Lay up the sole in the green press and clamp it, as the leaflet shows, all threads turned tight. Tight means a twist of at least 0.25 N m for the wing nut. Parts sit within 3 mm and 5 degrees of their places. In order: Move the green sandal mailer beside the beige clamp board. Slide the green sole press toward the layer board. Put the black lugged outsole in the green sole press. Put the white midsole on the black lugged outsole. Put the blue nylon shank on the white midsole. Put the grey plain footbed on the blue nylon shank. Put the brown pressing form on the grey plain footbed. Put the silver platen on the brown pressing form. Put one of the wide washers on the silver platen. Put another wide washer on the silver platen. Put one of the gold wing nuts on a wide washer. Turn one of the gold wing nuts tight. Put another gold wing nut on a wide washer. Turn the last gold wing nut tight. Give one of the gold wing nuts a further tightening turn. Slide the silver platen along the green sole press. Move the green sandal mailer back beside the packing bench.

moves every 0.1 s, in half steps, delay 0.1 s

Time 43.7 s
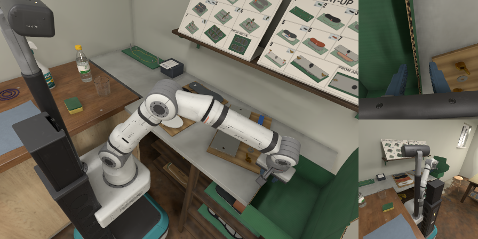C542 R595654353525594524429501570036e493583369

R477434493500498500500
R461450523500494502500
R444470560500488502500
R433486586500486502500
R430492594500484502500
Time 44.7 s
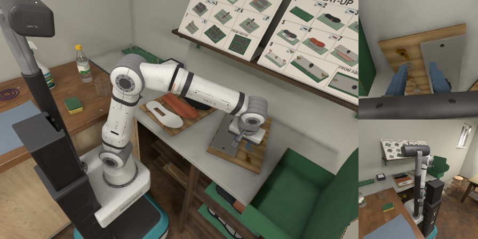C542 R569639381519594528418500557036e467571382

R432496594502484502500
R432496594502484502500
R430496596502484502500
R432496596502484500500
R432498594502484500500
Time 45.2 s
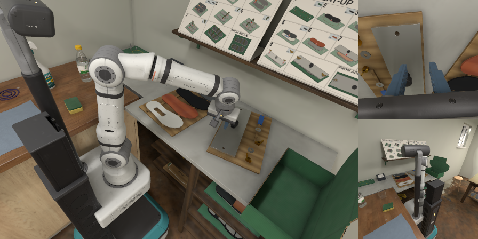C542 R551638405514594530411498545036e451568386

R432498594502484500500
R434498597502484502500
R433498599504484502500
R433498599504484502500
R434498597504486500500
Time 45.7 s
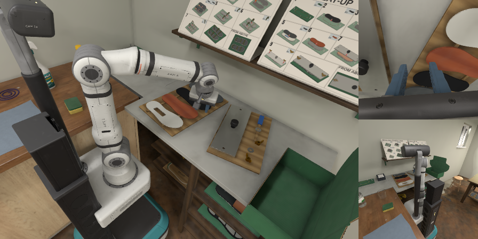C542 R534638429509594533405498532036e440568385

R435500599504486500500
R435500599504486500500
R437500599504484500500
R435502599504484500500
R437502601504486500500
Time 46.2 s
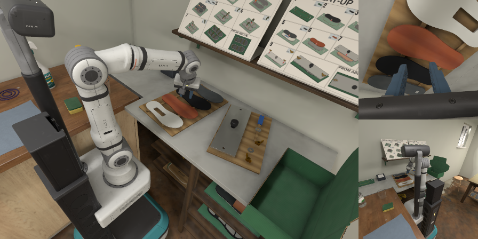C542 R517638454504593535402497520036e438568382

R437502601504486500500
R437502601504486500500
R437504601504486500500
R437504601506486501500
R437506601506486501500
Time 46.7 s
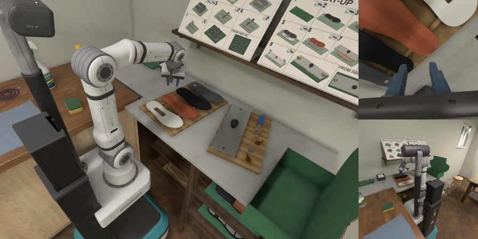C542 R500639479500593537400497507036e443568385

R437506601504488500500
R437506603504488500500
R439504603506486501500
R439504603506486501500
R439506603504488500500
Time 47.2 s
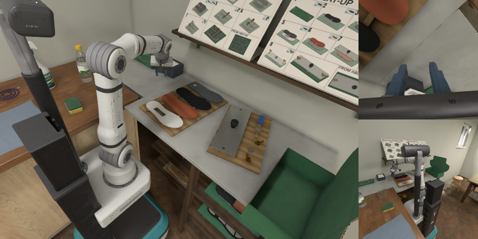C542 R484641504496592540400498496036e449569397

R445506606504488500500
R452506607504488500500
R462508608506488501500
R472508609506488501500
R484508609504488499500
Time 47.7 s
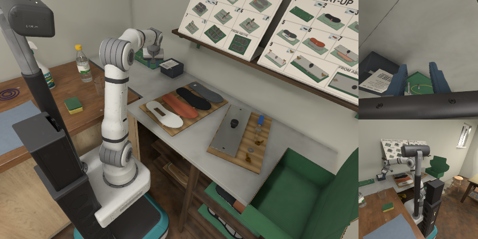C542 R471642530492591542401498485036e452573417

R495508608504490499500
R505510605504492500500
R514510600504492500500
R524510598504492499500
R529510594504494499500
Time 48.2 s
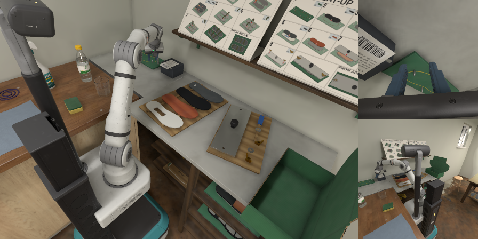C542 R470645557488590543403499476036e456585441

R533508591504494500500
R532508587504494500500
R527508574
R519504555504498499500
R510502530
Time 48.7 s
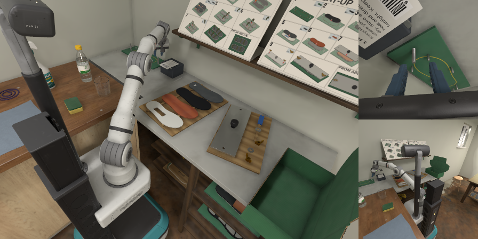C542 R477647579486589544404500471036e462607463

hold
R500498502
hold
hold
R497514506500500502494
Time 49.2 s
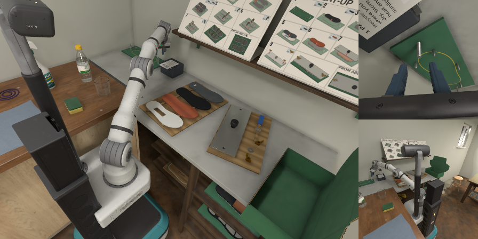C542 R479648583487588545404501470036e464613467

R495530511
R494542515
R492540515
R492534515
R494534515
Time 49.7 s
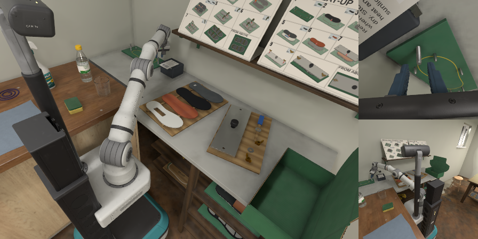C542 R477655585486588545404500471030e463615469

R496532514
R496528514
R494526513
R496524514
R499514508
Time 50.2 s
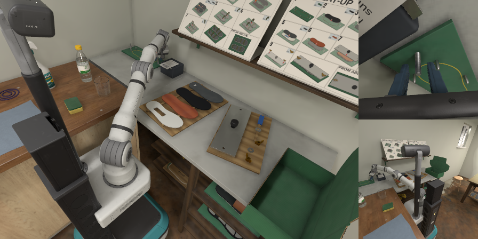C542 R476663589486588545404500470030e463621472

R500506502
hold
hold
hold
R500500500500500500470
hold
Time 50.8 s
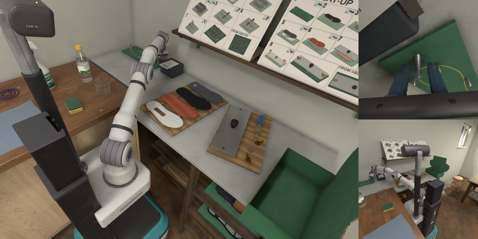C542 R476665590486588545404500471030e463622473

hold
hold
hold
hold
hold
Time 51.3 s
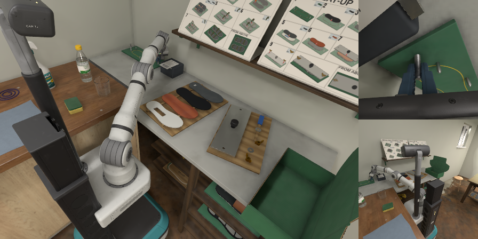C542 R476665590485588545404499471010e463623473

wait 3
R483498488497494496500
R466500478495488495500
R450500466493484493500
R440500462493482493500
R432498463491480495500
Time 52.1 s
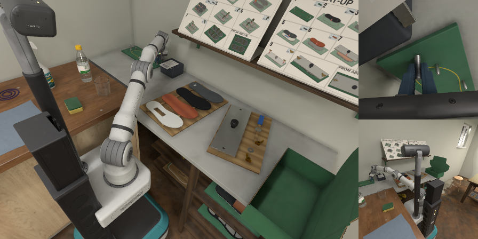C542 R473665587484589542406500466009e462619471

R431498467493482493500
R426496465493480495500
R428496465493478493500
R432496463493476491500
R439498458491474489500
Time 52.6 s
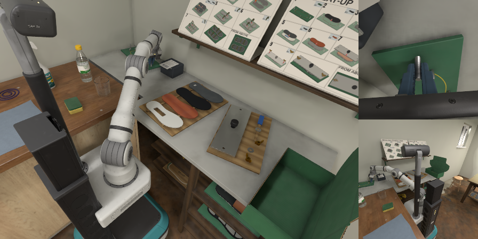C542 R462665579482593533412500452010e457610467

R443498455489472489500
R446498449490470485500
R446496445490468485500
R458498446490470485500
R457498442488468486500
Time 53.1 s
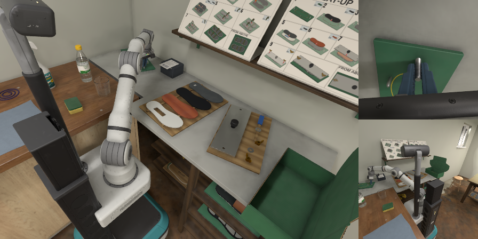C542 R452666570485596522426503433010e451605463

R453498438485468488500
R455498438487466488500
R458498434487464488500
R466498435491462491500
R474498436493462491500
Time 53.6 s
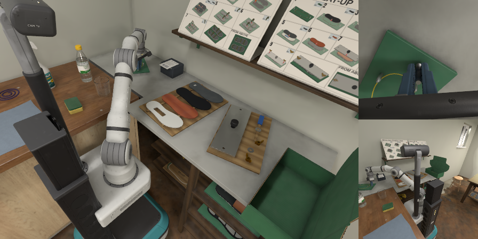C542 R444666559490599509446502416010e446600460

R484498438495458491500
R493498445495458491500
R490498438497458494500
R497498461499462496500
R502504480496476498500
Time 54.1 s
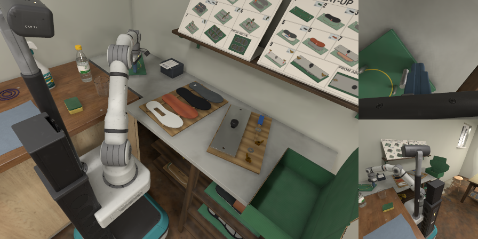C542 R440665547495600504477503403000e443593452

R501498492498490498500
hold
hold
R500478500500500500528
R500458500
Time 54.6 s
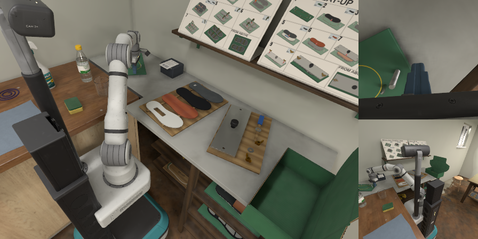C542 R441666544496600503488502401000e443591450

R500446504500492500500
R497450512500482498500
R495468526499460496500
R491488537499442494500
R493504543497434494500
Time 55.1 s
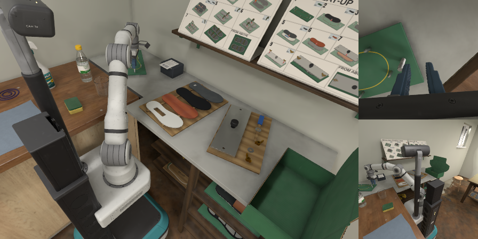C542 R440655547497600502501502400028e443593452

R491508539497438496500
R495518526498458498500
R499528512
R500534502500496500500
R500534498
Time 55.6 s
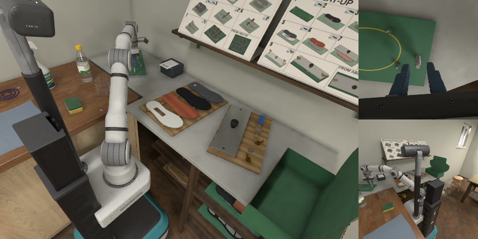C542 R439658554500600500542500409028e441602461

R500534500
R500530500
R500518500
R500506500500500500472
hold
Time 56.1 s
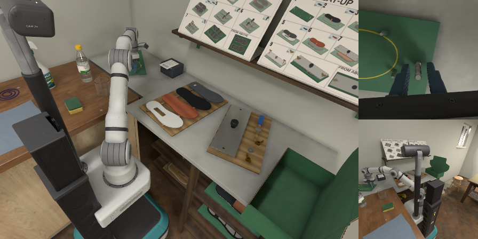C542 R439666554500600499543500410028e441602461

hold
hold
hold
hold
hold
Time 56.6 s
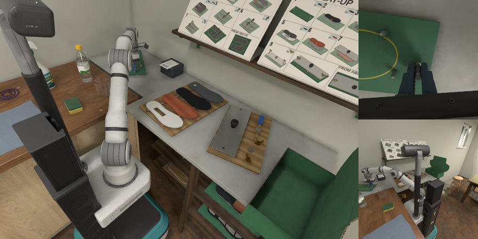C542 R439666554500600500543500410009e441602461

hold
R506500485
R512500467500498500500
R520500450
R526500435
R531498427496500500500
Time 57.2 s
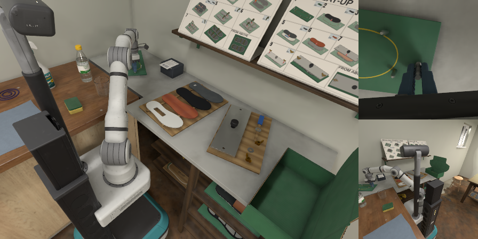C542 R440666552500600502544502410009e442598458

R531498425
R534496424494500499500
R531496427496500500500
R533496428496500500500
R533496426498500500500
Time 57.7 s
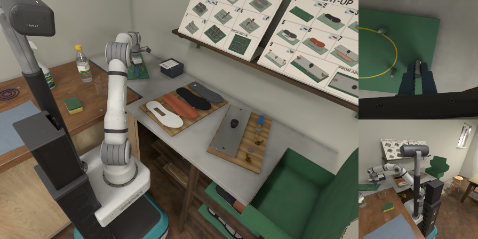C542 R444667541500600501546501411009e444589448

R535496426496500500500
R537496428496500500500
R539496430496500500500
R541496430496500500500
R543494433498498500500
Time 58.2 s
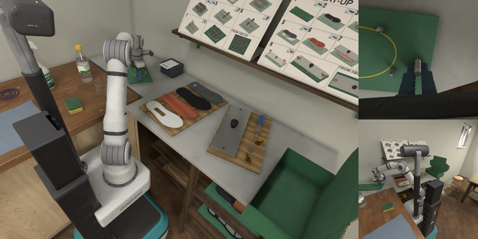C542 R450667530500600501548501412009e446583439

R544494435
R546494435496498500500
R546494435496498500500
R546494437498498500500
R548494437496500500500
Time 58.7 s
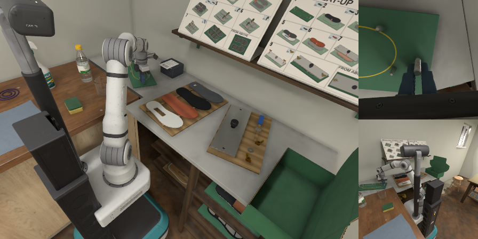C542 R457667520500600501552501415009e448578430

R550494436496498500500
R550496438498498500500
R549496450500498496500
R526502473498498498500
R512498487
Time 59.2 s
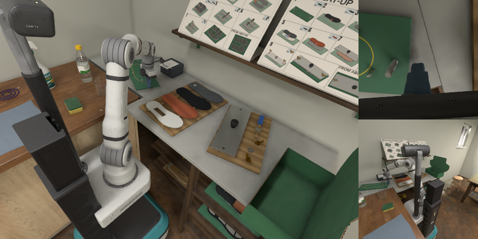C542 R467666507500600500555500416000e450575421

R505500495
hold
hold
R500498500
R500492500500500500528
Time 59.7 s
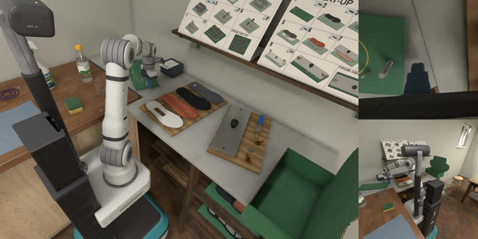C542 R468666506500600500555500416000e451574420

R500476500
R500460500
R498450502
R494452513500502500500
R486468533500506500500
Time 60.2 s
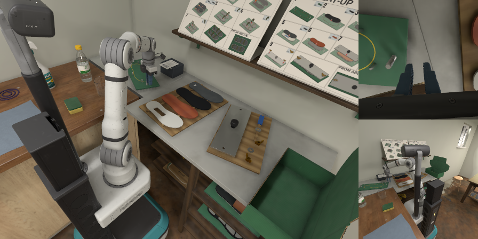C542 R468658507500600500555500416021e450574418

R480490550500508500500
R477506552500508500500
R481514542
R489522521
R497528508
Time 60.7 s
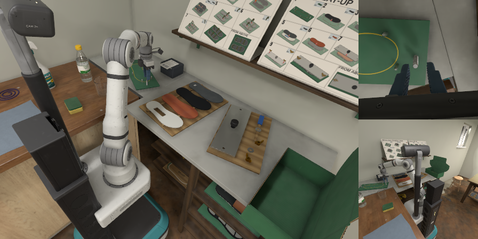C542 R463657517500600500550500414028e450577426

R500532500
R500532500
R500530500
R500524498
R500514500
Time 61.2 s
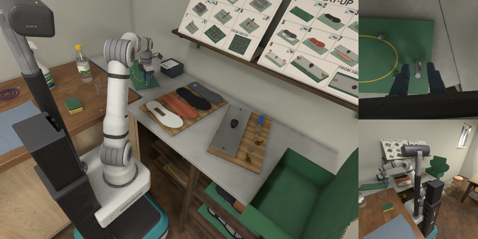C542 R463665517500600500550500414028e450578429

hold
hold
R500498498500502500472
hold
R500500500
hold
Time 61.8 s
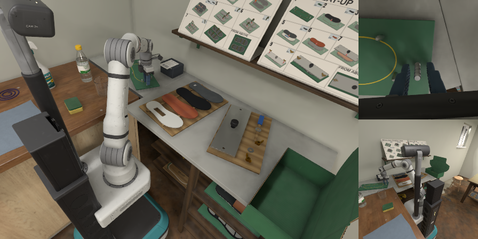C542 R463666517500600500549500413023e450578429

hold
R500500498
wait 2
R508500487
R517500476
R525500463
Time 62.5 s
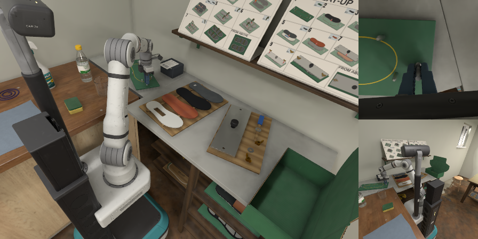C542 R463666518500600501550500413009e450578429

R532500452
R537500442
R540500440
R540498440
R539498442
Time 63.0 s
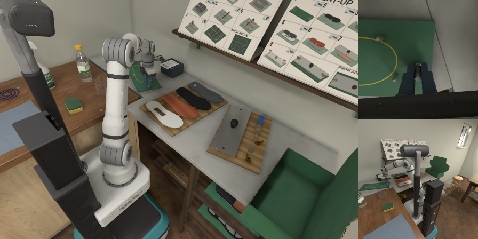C542 R467666513500600501550501413009e451576424

R537498442498500502500
R538498438
R535498444
R532498450
R527498459
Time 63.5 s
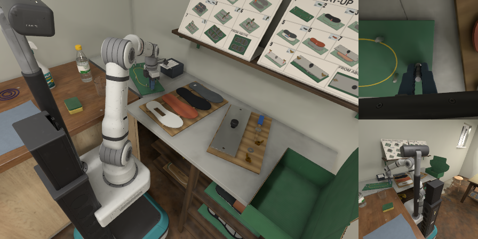C542 R472666505499600501550501413009e452574418

R520498466
hold
hold
R510500481498500500534
hold
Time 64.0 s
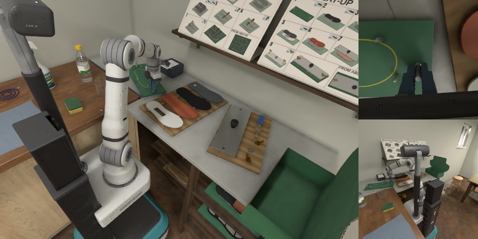C542 R474666502500600500550500413009e452573417

hold
hold
hold
hold
R500494500
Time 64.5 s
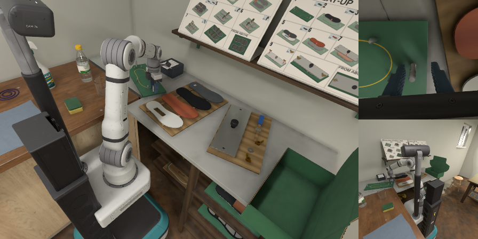C542 R476666500500600500550500413044e452573416

R500476502
R497456506500502500486
R492442515502506500500
R486444529502512502500
R473462559503526504500
